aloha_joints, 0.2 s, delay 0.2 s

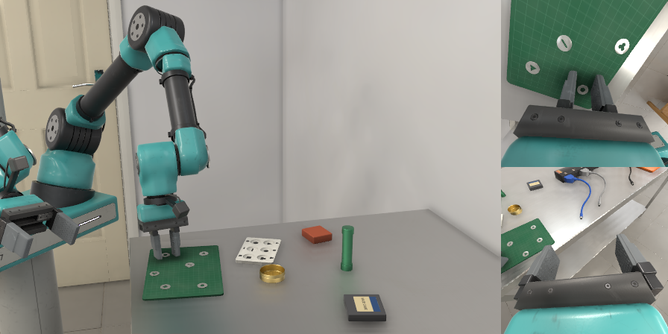R joints 2 23 137 4 -50 146, 572 -313 990, 94 3 -35, 10 -98 18, 94. L joints -18 50 97 148 -29 8, 601 -52 870, 20 -14 -97, -58 -82 0, 27. Camera 1354 -868 1375, -53 80 -28, 84 55 -2
[-0.310, 0.874, 1.692, 2.591, -0.509, 0.136, 0.29, 0.043, 0.393, 2.395, 0.063, -0.874, 2.555, 1.00]

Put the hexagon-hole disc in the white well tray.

[-0.310, 0.877, 1.689, 2.591, -0.509, 0.136, 0.17, 0.043, 0.393, 2.394, 0.063, -0.874, 2.555, 1.00]
